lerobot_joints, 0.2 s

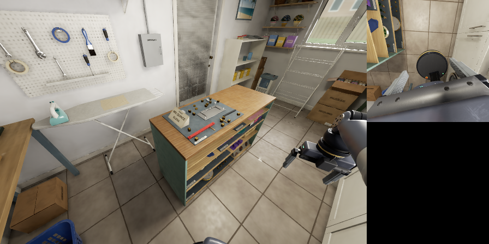R joints 8 17 81 0 82 -8, 462 -57 242, 0 0 -100, 0 -100 0, 110. Torso joints 512. Base. Head 32 38. Camera 13 199 670, 67 42 -62, 53 -85 0
{"j1.pos": 8.2, "j2.pos": 17.1, "j3.pos": 81.3, "j4.pos": 0.0, "j5.pos": 81.6, "j6.pos": -8.1, "grip.pos": 100, "t1.pos": 511.9, "forward.pos": 0.0, "left.pos": 0.0, "turn_left.pos": 0.0, "pan.pos": 32.0, "tilt.pos": 38.0}

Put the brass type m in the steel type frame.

{"j1.pos": 8.2, "j2.pos": 17.1, "j3.pos": 81.3, "j4.pos": 0.0, "j5.pos": 81.6, "j6.pos": -8.2, "grip.pos": 100, "t1.pos": 511.9, "forward.pos": 30.8, "left.pos": -21.5, "turn_left.pos": 3.1, "pan.pos": 32.0, "tilt.pos": 38.0}
